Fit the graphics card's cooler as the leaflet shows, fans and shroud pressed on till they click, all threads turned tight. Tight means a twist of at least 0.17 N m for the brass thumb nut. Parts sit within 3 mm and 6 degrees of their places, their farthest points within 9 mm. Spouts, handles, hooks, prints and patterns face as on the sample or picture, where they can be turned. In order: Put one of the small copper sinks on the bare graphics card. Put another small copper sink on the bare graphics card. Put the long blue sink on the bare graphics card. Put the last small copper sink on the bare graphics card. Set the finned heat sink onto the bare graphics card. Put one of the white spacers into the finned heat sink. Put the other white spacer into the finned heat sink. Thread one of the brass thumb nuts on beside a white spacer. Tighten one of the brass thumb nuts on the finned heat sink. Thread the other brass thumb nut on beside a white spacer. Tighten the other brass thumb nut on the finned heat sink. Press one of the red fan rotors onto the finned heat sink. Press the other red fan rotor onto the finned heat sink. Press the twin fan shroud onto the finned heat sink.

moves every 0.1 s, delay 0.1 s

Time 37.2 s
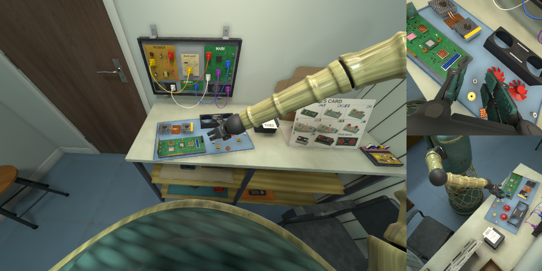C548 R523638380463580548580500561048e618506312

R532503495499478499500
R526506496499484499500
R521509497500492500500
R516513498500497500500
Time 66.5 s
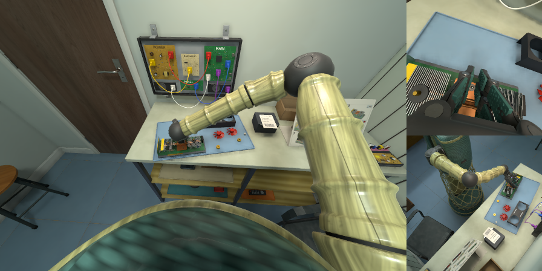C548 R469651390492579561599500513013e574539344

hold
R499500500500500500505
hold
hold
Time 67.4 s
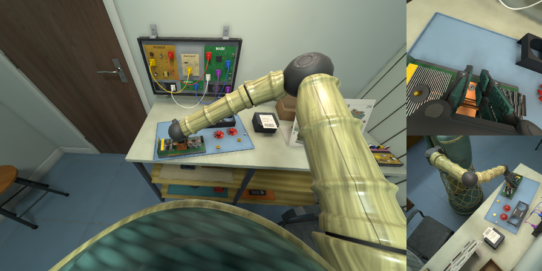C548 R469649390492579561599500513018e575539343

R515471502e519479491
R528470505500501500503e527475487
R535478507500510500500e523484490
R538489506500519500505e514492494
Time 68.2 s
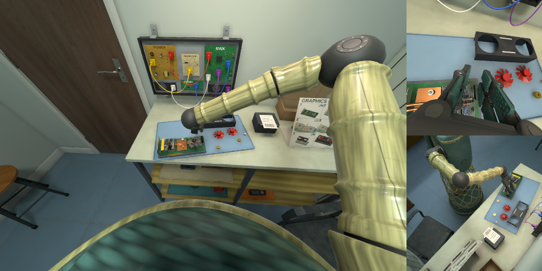C548 R501637395515579559597501475026e592529336

R554501509500520499500e522502493
R553501509500520499505e523501492
R554500509500520499500e521501492
R555500509500520499500e523500491
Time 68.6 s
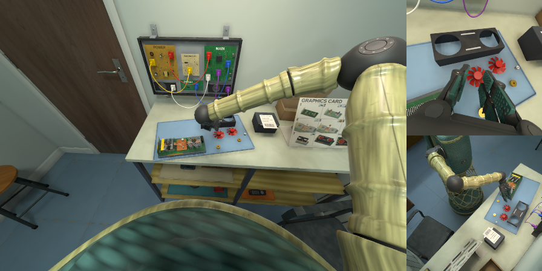C548 R525637399532579552585500447031e603529332

R554500508500520500500e522502491
R553500509500520500505e521502491
R554500509500520499500e519503492
R552501508500520499503e517505493
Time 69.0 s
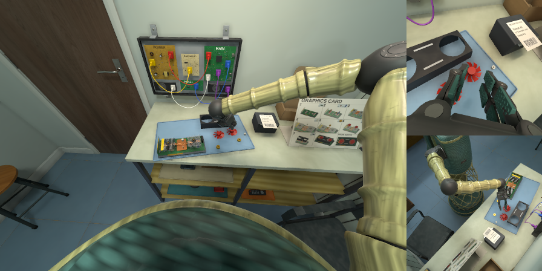C548 R549637403546579540566501424036e613530328

R546502507500522499500e512507496
R539503506500523499500e506509500
R533506505500516500500e508508499
R529510505500507500500e512507496
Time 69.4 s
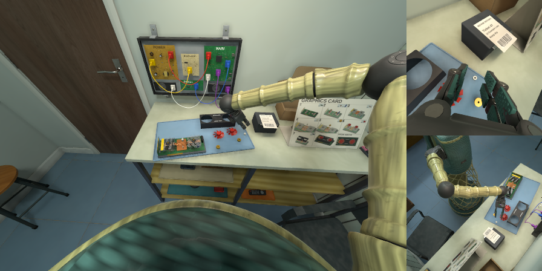C548 R567638405556579525540500408039e618533326

R522514503e509509498
R514516502e505510500
R505514501e501508502
R500510500e500506502
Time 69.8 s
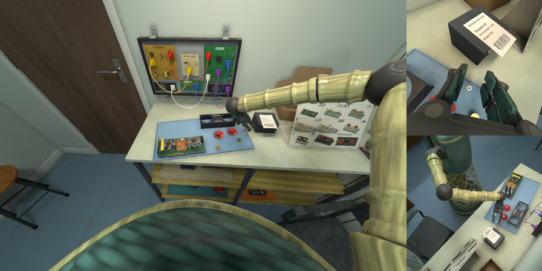C548 R574645406556579524539500408039e620537326

R499506500
R500504500
hold
R499500500
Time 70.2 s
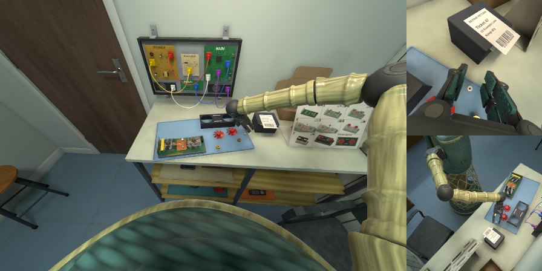C548 R574647406556579524539500408039e620538327

hold
hold
R500508499500500500492
R500515499500500500486
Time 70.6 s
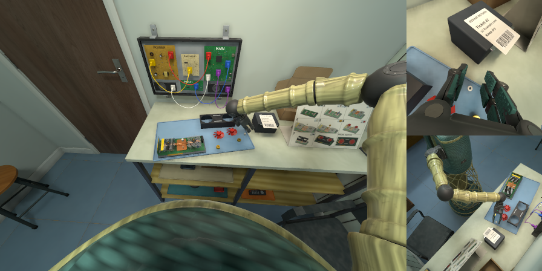C548 R574648406556579524539500408033e620539327

R500518499e498510504
R500515500e499512504
R500514500
R500511499
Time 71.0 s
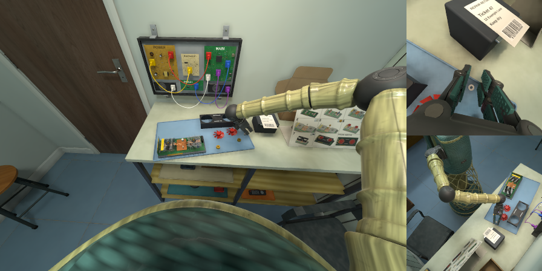C548 R574655406556579524539500408025e619543329

R499506500
hold
hold
R500500499500500500485
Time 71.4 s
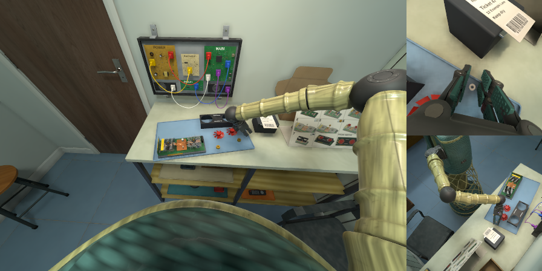C548 R574657406556579524539500408025e619544329

hold
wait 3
R500499500500500500497
hold
hold
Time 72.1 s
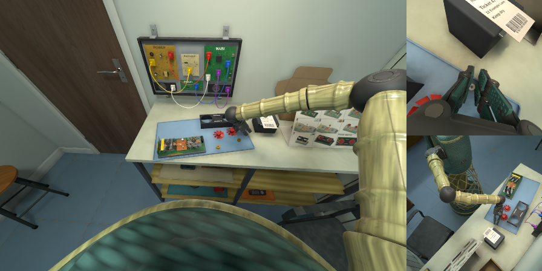C548 R574657406556579524539500408013e619544329

R499500500
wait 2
R500489500
R499478500e503488495
R495465499e503482493
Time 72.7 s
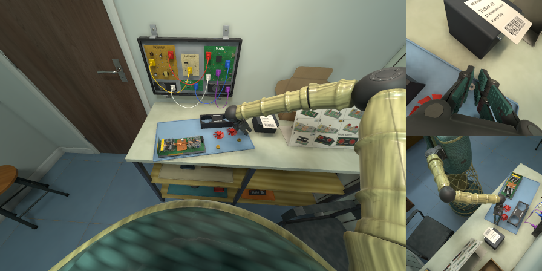C548 R574652406556579524539501408013e619541328

R490460496e500477493
R479462493500497500500e495476495
R469470490500493500500e490479498
R463481489500486499500e489484500
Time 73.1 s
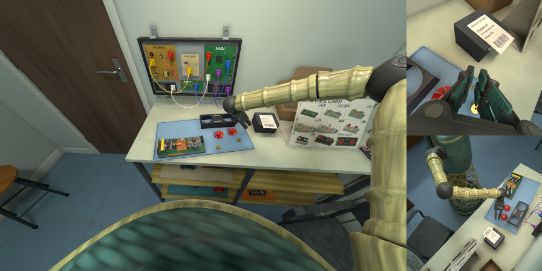C548 R565637403555579527544501410013e618531326

R460490489500479500500e492488500
R455497487499478500500e491492502
R451499485500480500500e485495506
R448500485500481500500e482495507
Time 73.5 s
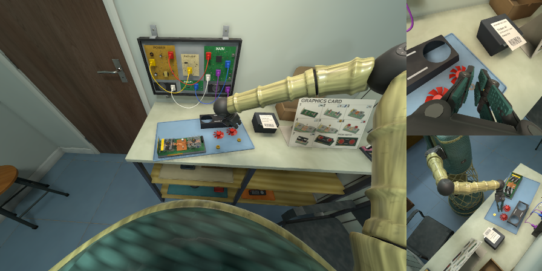C548 R545634398544579543569500428013e612527327

R448499485500481500500e480496508
R449500484500481500500e480497508
R449500484500481501500e480497508
R449500484500481501500e479499508
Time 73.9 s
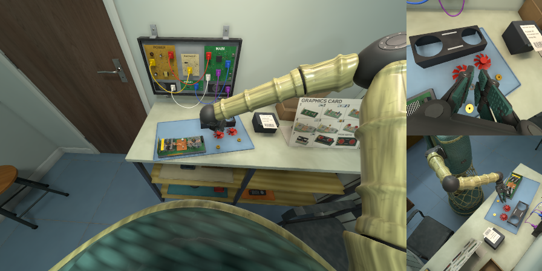C548 R523634391531579554587500450013e603525331

R449500485500481500500e478499508
R448500484499481500500e477499508
R449499485499481501500e478499507
R449500484500481501500e478500507
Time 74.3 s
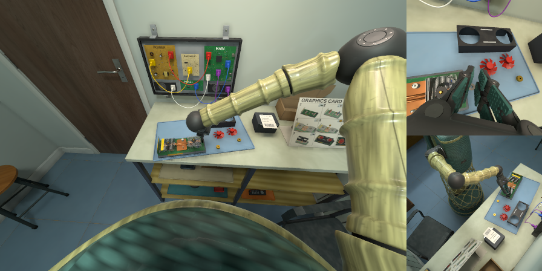C548 R500634384514579559597499477013e593525334

R451501484500480501500e480503507
R457501487500478501500e488502504
R465503490500478501500e493503503
R470506491500485500500e488505505
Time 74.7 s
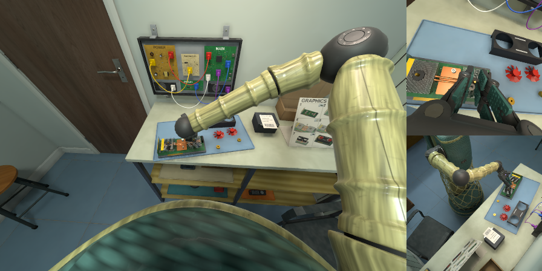C548 R481635378495579561600500509013e586525337

R473509491500494500500e480509508
R478512494
R486514496
R495513498500500501500
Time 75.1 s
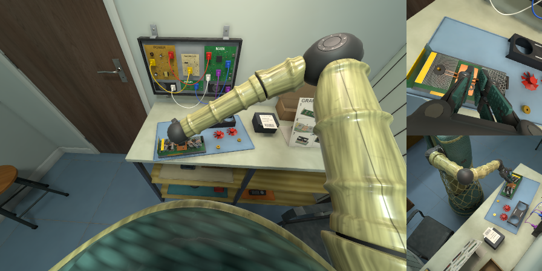C548 R472640376492579561599499514013e578529340

R499509499
R500506500
R500504500
hold
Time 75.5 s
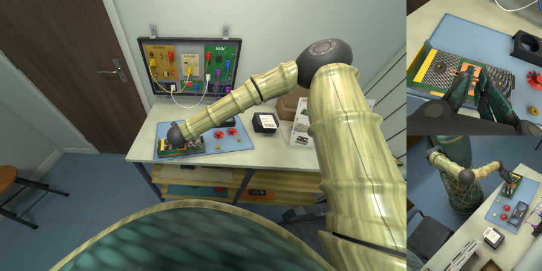C548 R471643375491579561599500514013e577531341

R500500500
hold
hold
R500502499
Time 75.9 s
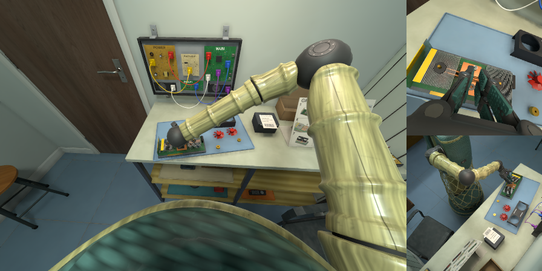C548 R471643375491579561599500514013e577532341

R501505498e502507502
R501506498
R500507499
R499507500
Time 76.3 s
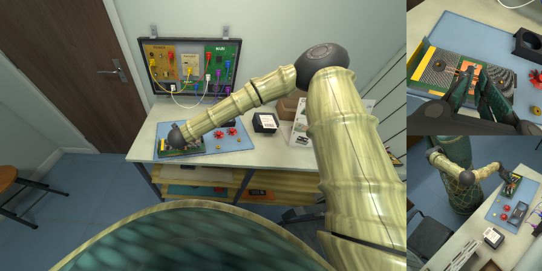C548 R471646375491579561599500514013e577534342

R499508500
R500511500
R500515500
R499513501
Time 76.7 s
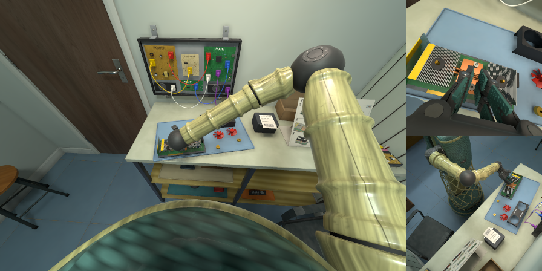C548 R471649375491579561599500514013e576536342

R500506500
hold
hold
hold
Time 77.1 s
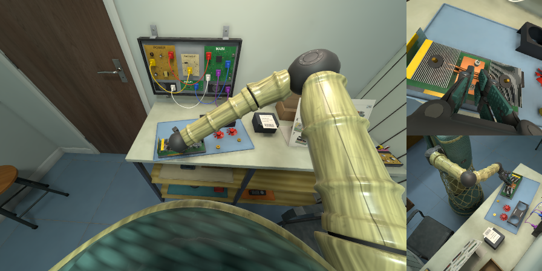C548 R471651375491579561599500514013e576537343

R499500500500500500505
hold
hold
hold
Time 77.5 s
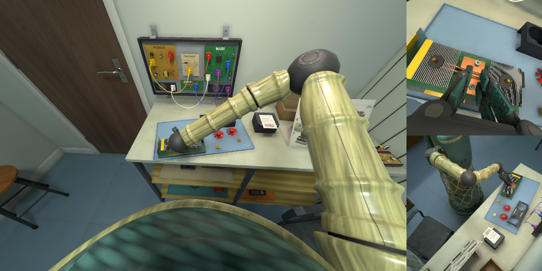C548 R471651375491579561599500514018e575537343

hold
hold
R502489500e505494497
R505479500e510487494
R516477501497500499500e520482491
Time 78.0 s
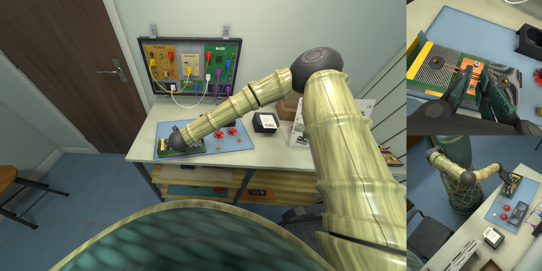C548 R472646375491579561599500514018e578534341

R527481501494499499508e529479487
R533488502489499498500e534482486
R536494502483498497510e535486485
R541498503481498497500e538491485
